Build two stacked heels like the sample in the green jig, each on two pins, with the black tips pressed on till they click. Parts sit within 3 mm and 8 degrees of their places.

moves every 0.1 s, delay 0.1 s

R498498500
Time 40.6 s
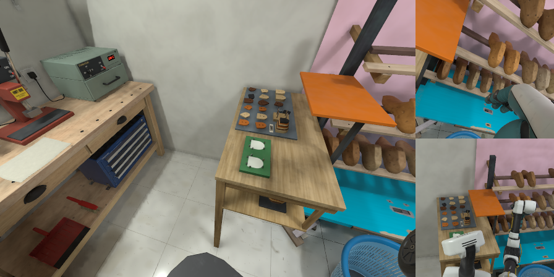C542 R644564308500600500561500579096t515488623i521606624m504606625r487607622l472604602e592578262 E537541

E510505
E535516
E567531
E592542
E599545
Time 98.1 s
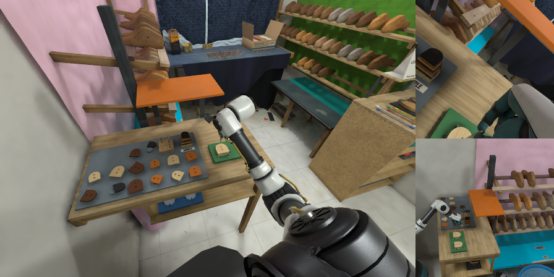C544 R517623386500600500472500596000t515538625i516557625m506543572r490540564l478539558e557617303 E469544

hold
R499499499500500500500
hold
hold
R500509498502500500500
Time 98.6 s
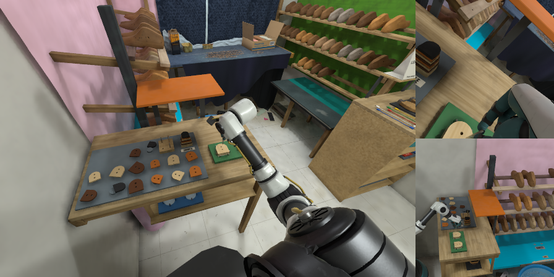C544 R518625386500600500473500596000t515538625i516557625m506543572r490540564l478539558e559617303 E469544

R500519497504500501500
R499522496504500501500
R499516497503500500500
R499511498
R499509499
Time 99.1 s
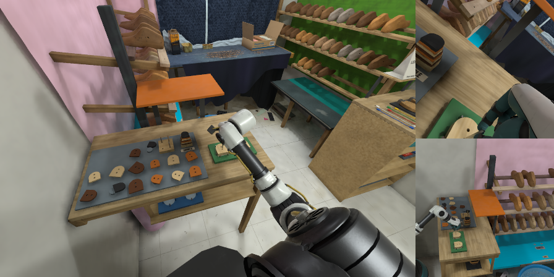C544 R518633385500600504473496596000t515538625i516557625m506543572r490540564l478539558e560621296 E469544

R499506500
hold
hold
hold
R499501498t501504499i501496499m500500498r500500499l501501499
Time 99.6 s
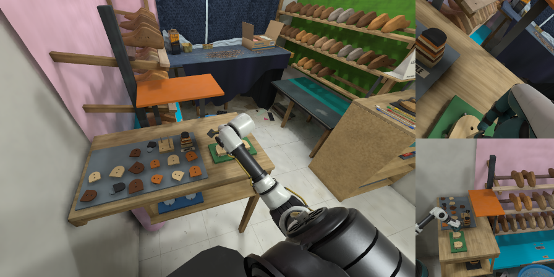C544 R518636385500600505473496596000t515538625i516557625m506543572r490540564l478539558e560621296 E469544

R499504499t501503499i501497499l500500499
R499504499t500501500i500499500m500500499
Rt500499500i500502500m500500501r500500501l500499501
Rt500497500i499504500r500500501l500500501
Rt500495500i499505500m500500501
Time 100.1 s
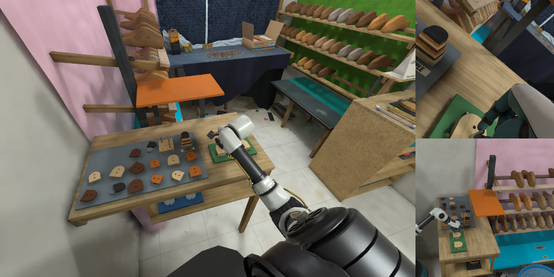C544 R518637385500600504473496596000t515537625i516558625m506543571r490540564l478539558e559622295 E469544

Rt500493500i499505500m500500502r500500501l500500501
hold
Rm500500502r500500502l501500501
Rt500499500l501500501
hold
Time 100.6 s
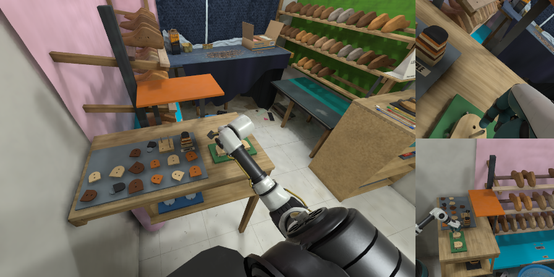C544 R518637385500600505473496596008t515530625i515563625m506544574r490540566l479539559e559622295 E469544

hold
R499487499
R496477499
R481475501
R465482503499500500500
R452489504
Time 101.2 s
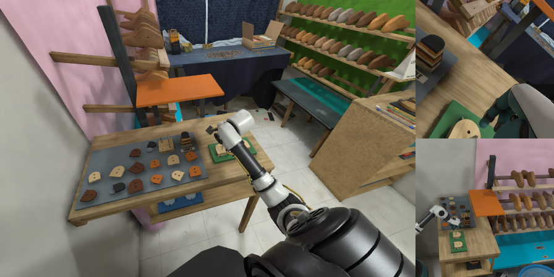C544 R513630386499600505474495596008t515530625i515563625m506544574r490540566l479539559e549622299 E469544

R446495505499500500500
R445499504
R446498504499500500500
R447498504
R446498504499500500500
